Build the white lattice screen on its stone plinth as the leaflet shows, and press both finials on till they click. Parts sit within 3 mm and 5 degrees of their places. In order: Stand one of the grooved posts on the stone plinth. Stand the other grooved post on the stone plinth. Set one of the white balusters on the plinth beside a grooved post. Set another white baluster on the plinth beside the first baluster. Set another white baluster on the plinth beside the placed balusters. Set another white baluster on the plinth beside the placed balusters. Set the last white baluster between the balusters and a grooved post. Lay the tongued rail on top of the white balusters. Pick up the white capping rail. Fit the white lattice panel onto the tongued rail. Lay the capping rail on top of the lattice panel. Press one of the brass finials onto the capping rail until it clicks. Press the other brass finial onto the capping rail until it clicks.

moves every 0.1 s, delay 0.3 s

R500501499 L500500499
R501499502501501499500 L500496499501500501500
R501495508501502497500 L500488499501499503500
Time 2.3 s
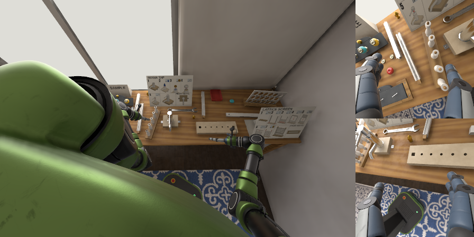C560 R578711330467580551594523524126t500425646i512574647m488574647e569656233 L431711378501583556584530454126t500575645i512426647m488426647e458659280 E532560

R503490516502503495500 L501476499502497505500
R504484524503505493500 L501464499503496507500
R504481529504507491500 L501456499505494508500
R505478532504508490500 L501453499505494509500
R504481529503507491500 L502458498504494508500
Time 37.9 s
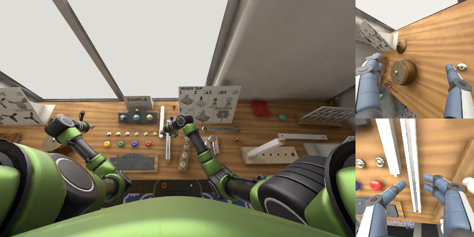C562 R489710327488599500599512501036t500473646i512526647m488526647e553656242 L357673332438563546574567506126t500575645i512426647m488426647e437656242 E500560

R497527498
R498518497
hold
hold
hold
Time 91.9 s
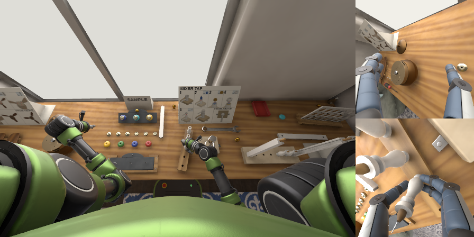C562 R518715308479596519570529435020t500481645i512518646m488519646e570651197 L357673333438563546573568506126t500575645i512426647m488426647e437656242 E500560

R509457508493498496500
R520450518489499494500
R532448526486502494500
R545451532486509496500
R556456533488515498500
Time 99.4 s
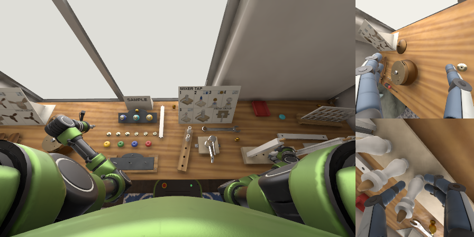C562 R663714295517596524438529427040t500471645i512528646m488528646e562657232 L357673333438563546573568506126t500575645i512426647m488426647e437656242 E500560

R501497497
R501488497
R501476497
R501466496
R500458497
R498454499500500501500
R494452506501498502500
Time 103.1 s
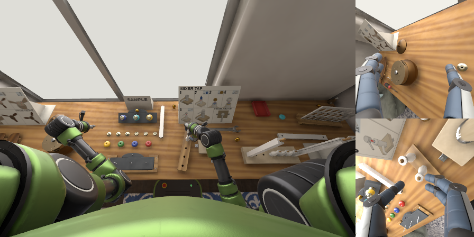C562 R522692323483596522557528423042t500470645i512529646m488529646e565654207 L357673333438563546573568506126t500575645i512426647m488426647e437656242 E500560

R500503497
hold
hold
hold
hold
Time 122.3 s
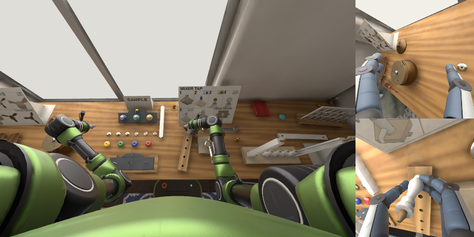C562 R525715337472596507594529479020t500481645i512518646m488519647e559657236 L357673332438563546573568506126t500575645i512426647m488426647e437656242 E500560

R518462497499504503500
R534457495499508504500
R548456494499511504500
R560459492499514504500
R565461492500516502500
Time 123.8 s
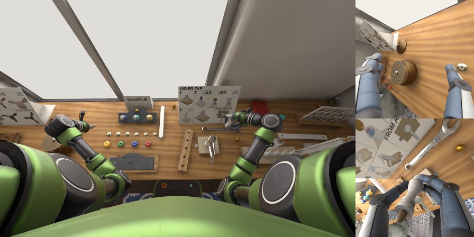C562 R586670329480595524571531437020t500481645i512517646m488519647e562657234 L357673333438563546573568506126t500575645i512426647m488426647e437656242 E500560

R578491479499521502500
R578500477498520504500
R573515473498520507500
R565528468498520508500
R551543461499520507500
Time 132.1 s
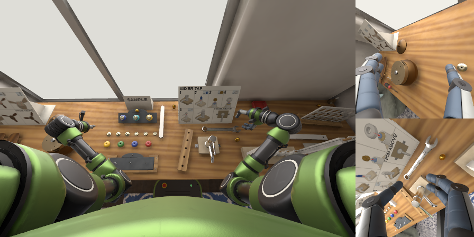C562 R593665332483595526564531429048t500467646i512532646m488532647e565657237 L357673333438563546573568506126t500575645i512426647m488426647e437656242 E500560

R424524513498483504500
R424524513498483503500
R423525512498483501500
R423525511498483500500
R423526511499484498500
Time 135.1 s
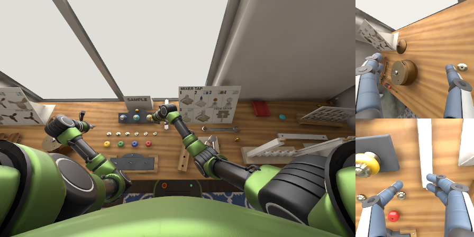C562 R474711353500599515600500501048t500467646i512532646m488532647e538649263 L357673332438563546573568506126t500575645i512426647m488426647e437656242 E500560

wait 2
R500489510504500502500
R503487518506500502500
R508483532509499502500
R512480541512499503500
R514478547514499503500
R513477548515499503500
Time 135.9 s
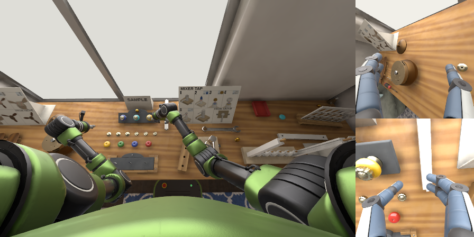C562 R475710355500599516600500500048t500467646i512532646m488532647e538648264 L357673332438563546573568506126t500575645i512426647m488426647e437656242 E500560

R508481540513499502500
R503485530511499503500
R498485520
R496481514
hold
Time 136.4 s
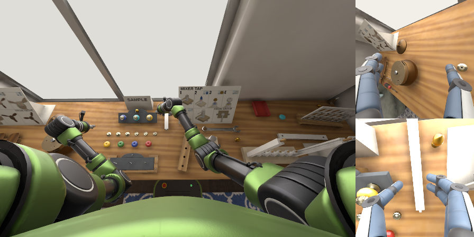C562 R481709371499596529600501502048t500467646i512532646m488532647e538646270 L357673332438563546573568506126t500575645i512426647m488426647e437656241 E500560

hold
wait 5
R493473511
hold
hold
R493477514508499503500
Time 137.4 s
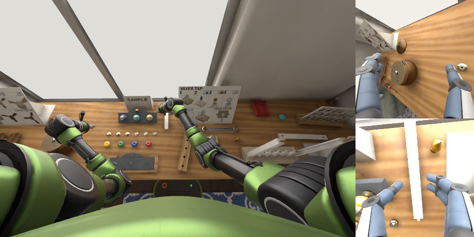C562 R482711374499595530600500502048t500467646i512532646m488532647e538645272 L357673332438563546573568506126t500575645i512426647m488426647e437656241 E500560

R492482519
R490485525509500504500
R488485530510500505500
R487481532511500506500
R487474532512499506500
R488465529
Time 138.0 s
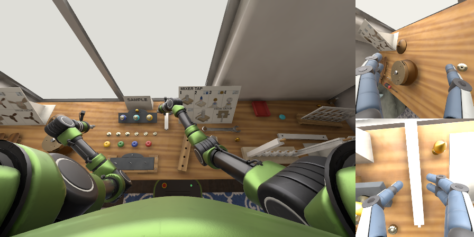C562 R482715376499595531600500503048t500467646i512532646m488532647e537644274 L357673332438563546573568506126t500575645i512426647m488426647e437656242 E500560

hold
hold
R485446528
Rm500501500
hold
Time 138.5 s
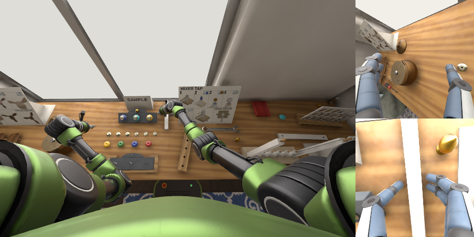C562 R482724378499595531600500503048t500467646i512532646m488532647e536640279 L357673332438563546573568506126t500575645i512426647m488426647e437656241 E500560

hold
Rt500509500i500492500m500491500
Rt500513499i500488500m500488500
Rt500513499i500488500
Rt500506500i500494500m500488500
Rt500499500i500495500m500495500
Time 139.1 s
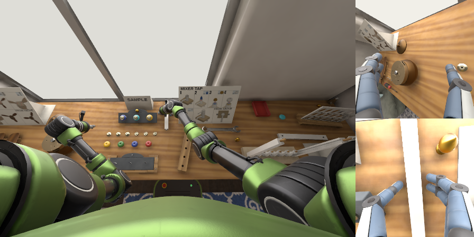C562 R482724378500595530600499503045t500468646i512531646m488531646e535640279 L357673332438563546573568506126t500575645i512426647m488426647e437656242 E500560

Rt500501500i500499500m500500499
Rt500512496i500492498m500494498
Rt500523490i500486494m500485494
Rt500529486i500479491m500479492
Rt500526488
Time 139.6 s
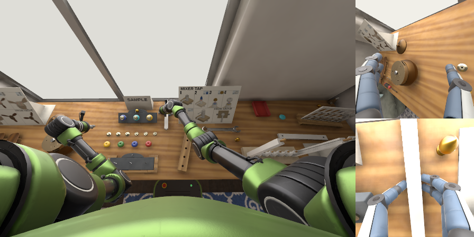C562 R482724378499595531600500503026t500477646i512520647m488520647e535640279 L357673332438563546573568506126t500575645i512426647m488426647e437656241 E500560

Rt500525488i500478491m500478491
hold
hold
hold
hold
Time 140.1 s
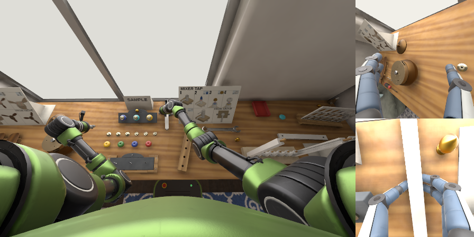C562 R482724378499595531600500503022t500481644i512520646m488520646e535640279 L357673332438563546573568506126t500575645i512426647m488426647e437656241 E500560

hold
R485445527
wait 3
R487442525512500506500
R488437521511500505500
R492434511509499505500
R496433500507498504500
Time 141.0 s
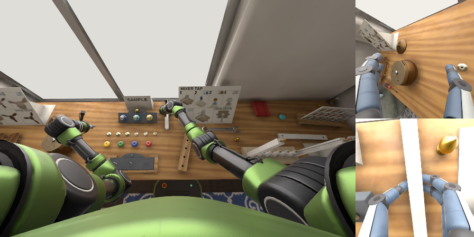C562 R482724378499595531600500503022t500481644i512520646m488520646e535640279 L357673332438563546573568506126t500575645i512426647m488426647e437656241 E500560

R503432490506498503500
R508431483505499502500
R511435481504500502500
R512441482503501501500
R511453486
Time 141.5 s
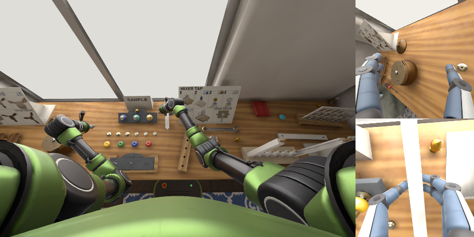C562 R484711372499595530600500504021t500481644i512520646m488520646e539645272 L357673332438563546573568506126t500575645i512426647m488426647e437656241 E500560

R508465490502501500500
R505479494
R502487497
hold
hold
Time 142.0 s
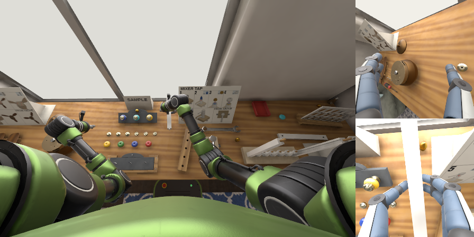C562 R489693366499595531600500503021t500481644i512520646m488520646e543650263 L357673332438563546573568506126t500575645i512426647m488426647e437656242 E500560

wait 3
R499498499
R500500499
hold
R500499499
hold
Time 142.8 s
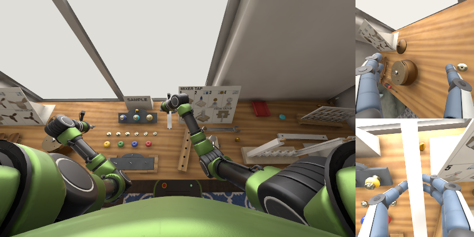C562 R489691365499595531600500503021t500481644i512520646m488520646e544650262 L357673332438563546573568506126t500575645i512426647m488426647e437656242 E500560

Rt500524489i500477490
hold
hold
R499495499
R499491499e492483527 L499496497e488491518
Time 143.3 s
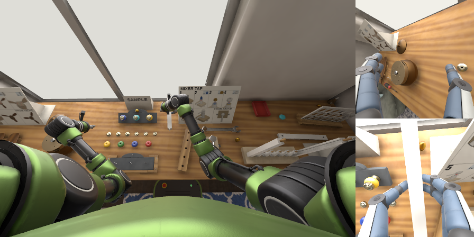C562 R489692365499595531600500503021t500481644i512520646m488520646e544651262 L357673332438563546573568506126t500575645i512426647m488426647e437656242 E500560

R499484499e492476527 L499489497e488484518
R500475500e492468527 L499480498e488476518
R500467500502500501500e492463527 L500473498e487471519
R499461501e492461528 L500468497e487469520
R499462501e492461528 L500470497e487469519
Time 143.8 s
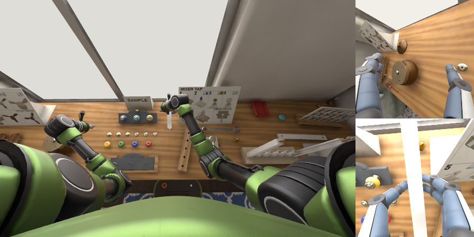C562 R489692364499595531600500503021t500481644i512520646m488520646e544651262 L357673332438563546573568506126t500575645i512426647m488426647e437656241 E500560

R499465501e491461528 L499473497e487470519
R499467500e492461528 L499476497e488470519
R499468500502500501500e492461528 L499476497e488470519
R499468500e492461528 L500476497e488470519
R499468500e492461528 L500476497e488470519
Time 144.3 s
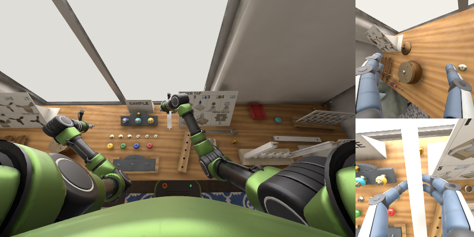C562 R489690365499595531600500503021t500481644i512520646m488520646e544651261 L357671332438563546573568506126t500575645i512426647m488426647e437656241 E500560

R499467501e491461529 L500475497e487470519
R498466501e491461529 L499476497e487470519
R498466501503500501500e491461529 L499476497e487470519
R498470501e492461529 L499480497e488470519
R499477501e492465529 L499486497e489474518
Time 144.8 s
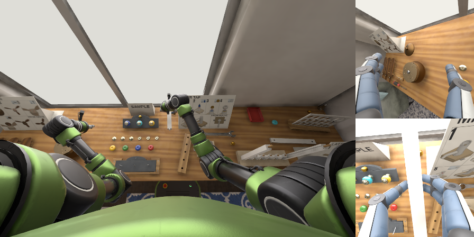C562 R489691364499595531600500503021t500481644i512520646m488520646e544652261 L357671332438563546573568506126t500575645i512426647m488426647e437657241 E500560

hold
R499489501
hold
hold
hold
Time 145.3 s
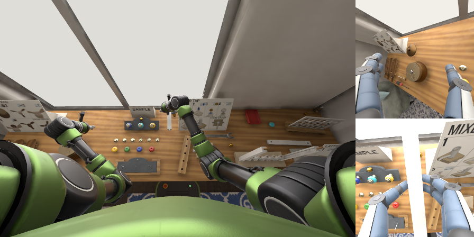C562 R489692364499595532600500502021t500481644i512520646m488520646e544651260 L357673331438563546573568506126t500575645i512426647m488426647e438656240 E500560

hold
R510489498504500500500
R523487495505501499500 L500501497
R540486490506503498500
R552484487507505498500
R564484484506508497500
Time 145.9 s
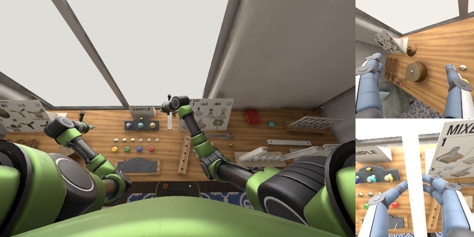C562 R491692363500595533600499502021t500481644i512520646m488520646e545651259 L357673331438563546573568506126t500575645i512426647m488426647e438656240 E500560

R571484483506510496500
R575485482504512495500
R576487481503514495500
R576489480501516496500
R576491479500517496500
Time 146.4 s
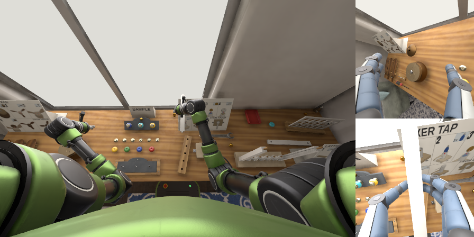C562 R516686358507592539600495492021t500481644i512520646m488520646e553655247 L357673331438563546573568506126t500575645i512426647m488426647e438656240 E500560

R577492478499518496500
R577492477499519496500
R577492476499521497500t500523490m500477490
R577492476498522497500
R577492476498523498500
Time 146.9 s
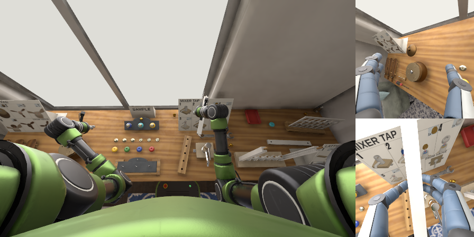C562 R548681350521590537595490470021t500481644i512520646m488520646e558657234 L357673331438563546573568506126t500575645i512426647m488426647e437656240 E500560

R577493475498524499500
R577493474498525499500
R577492473498526500500
R578492472498526500500
R578491471499526501500
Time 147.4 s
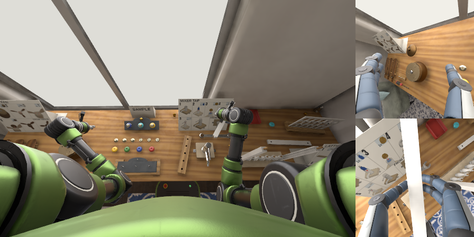C562 R580676340533591526580488441021t500481644i512520646m488520646e559657228 L357673332438563546573568506126t500575645i512426647m488426647e437656240 E500560

R578491470499527502500
R578491470500527503500
R578491469501527503500
R578491468501526504500
R577490467502526504500
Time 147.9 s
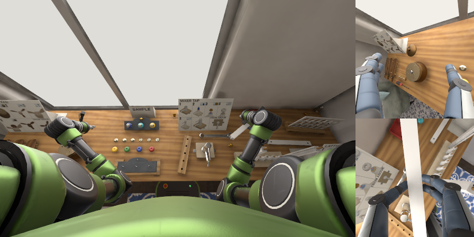C562 R615671327538592509550488414021t500481644i512520646m488520646e561657233 L357673332438563546573568506126t500575645i512426647m488426647e437656240 E500560

R576490466502525504500
R572490467502524504500
R567490468503521504500
R556491473503517504500
R543493478502513503500
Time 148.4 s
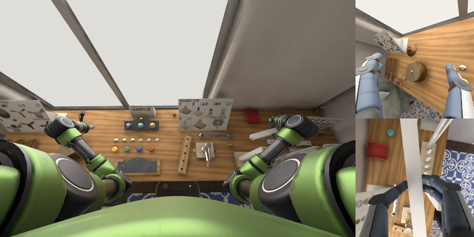C562 R642667315535594500520492402021t500481644i512520646m488520646e569656238 L357673332438563546573568506126t500575645i512426647m488426647e437656240 E500560

R526496486501508502500
R513499492
hold
hold
hold
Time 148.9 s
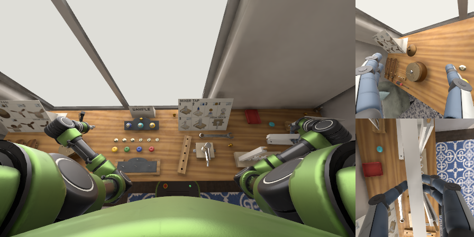C562 R661664306529595496499496400021t500481644i512520646m488520646e581654243 L357673332438563546573568506126t500575645i512426647m488426647e437656240 E500560

hold
hold
R501502490
R501504483501500501500
R500505474501500502500
R500507469501500503500
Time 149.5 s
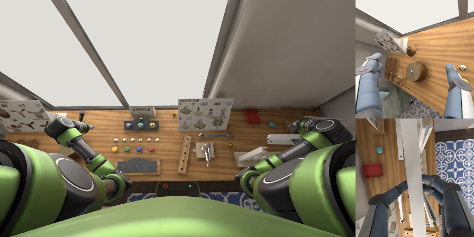C562 R662664306530595496499496400021t500481644i512520646m488520646e581654243 L357673332438563546573568506126t500575645i512426647m488426647e437656240 E500560

R500510469500500503500
R501513474500500503500
R501515483
R501516490
R501512495
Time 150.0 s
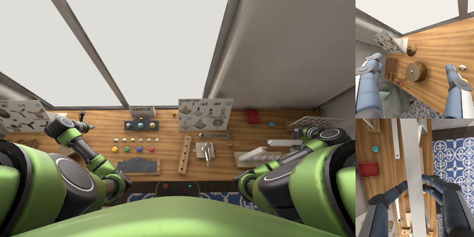C562 R661666297528596497499497400021t500481644i512520646m488520646e579655239 L357673332438563546573568506126t500575645i512426647m488426647e437656240 E500560

hold
hold
hold
hold
hold
